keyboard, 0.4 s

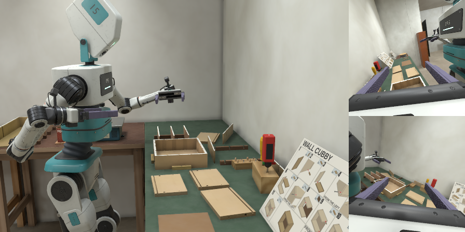R -270 245 1329, 79 7 60, 61 -7 -79, 128. L -31 279 1838, -1 7 -100, -100 8 1, 128. Base. Camera 577, 0 20 98, 100 2 0

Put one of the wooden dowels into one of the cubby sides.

B 6 0 1.3
